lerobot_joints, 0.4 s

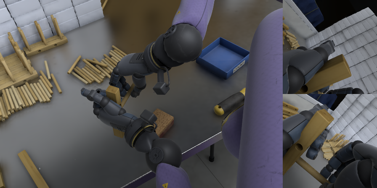R joints 90 47 -95 135 34 -92 96, 464 -183 973, 17 -3 -99, 98 -14 17, 7, tips 17 28 106, 26 50 107, 7 50 107. L joints 28 -4 -55 94 -46 -29 162, 498 -161 1008, 32 -92 22, -94 -30 15, 0, tips 59 -81 66, 26 -25 63, 7 -25 63. Torso joints 329. Camera 247 283 1515, 25 -63 -74, -96 -27 -10
{"right_j1.pos": 90.3, "right_j2.pos": 47.5, "right_j3.pos": -94.7, "right_j4.pos": 134.7, "right_j5.pos": 34.1, "right_j6.pos": -92.1, "right_j7.pos": 96.4, "right_grip.pos": 8, "right_thumb_x.pos": 16.5, "right_thumb_y.pos": 28.3, "right_thumb_z.pos": 105.6, "right_index_x.pos": 26.3, "right_index_y.pos": 50.4, "right_index_z.pos": 106.7, "right_middle_x.pos": 7.2, "right_middle_y.pos": 50.4, "right_middle_z.pos": 106.7, "left_j1.pos": 28.5, "left_j2.pos": -4.5, "left_j3.pos": -55.1, "left_j4.pos": 93.7, "left_j5.pos": -46.1, "left_j6.pos": -28.7, "left_j7.pos": 161.8, "left_grip.pos": 0, "left_thumb_x.pos": 58.8, "left_thumb_y.pos": -81.4, "left_thumb_z.pos": 66.4, "left_index_x.pos": 26.3, "left_index_y.pos": -24.6, "left_index_z.pos": 62.6, "left_middle_x.pos": 7.2, "left_middle_y.pos": -24.6, "left_middle_z.pos": 62.5, "t1.pos": 329.3}

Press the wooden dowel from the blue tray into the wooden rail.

{"right_j1.pos": 91.1, "right_j2.pos": 55.0, "right_j3.pos": -95.8, "right_j4.pos": 137.0, "right_j5.pos": 33.5, "right_j6.pos": -87.7, "right_j7.pos": 93.7, "right_grip.pos": 27, "right_thumb_x.pos": 16.3, "right_thumb_y.pos": 20.4, "right_thumb_z.pos": 105.6, "right_index_x.pos": 26.3, "right_index_y.pos": 59.3, "right_index_z.pos": 106.7, "right_middle_x.pos": 7.2, "right_middle_y.pos": 59.3, "right_middle_z.pos": 106.7, "left_j1.pos": 28.3, "left_j2.pos": -4.7, "left_j3.pos": -55.0, "left_j4.pos": 93.6, "left_j5.pos": -46.4, "left_j6.pos": -28.8, "left_j7.pos": 162.0, "left_grip.pos": 0, "left_thumb_x.pos": 58.5, "left_thumb_y.pos": -80.8, "left_thumb_z.pos": 67.5, "left_index_x.pos": 26.3, "left_index_y.pos": -25.7, "left_index_z.pos": 53.6, "left_middle_x.pos": 7.2, "left_middle_y.pos": -25.7, "left_middle_z.pos": 52.6, "t1.pos": 329.4}
